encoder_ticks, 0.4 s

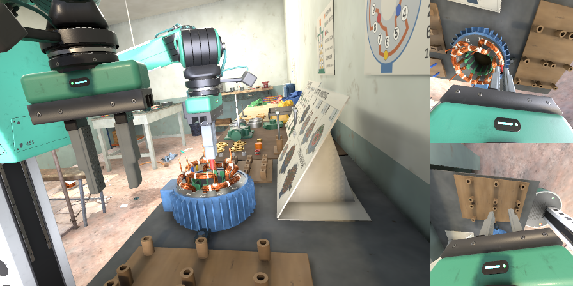R joints 104 60 -101 105 -83 89 -61, 568 -343 1033, 1 0 -100, -96 -26 -1, 32. L joints 100 3 -105 75 105 -80 69, 611 -82 981, -3 2 -100, -1 -100 -2, 7. Torso joints 635. Base. Camera 749 -571 1122, -25 94 -23, 97 22 -13
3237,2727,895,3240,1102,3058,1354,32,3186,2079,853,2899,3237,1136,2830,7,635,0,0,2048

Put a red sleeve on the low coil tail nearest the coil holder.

3237,2727,895,3240,1101,3058,1354,32,3185,2078,847,2899,3239,1141,2830,0,635,0,0,2048
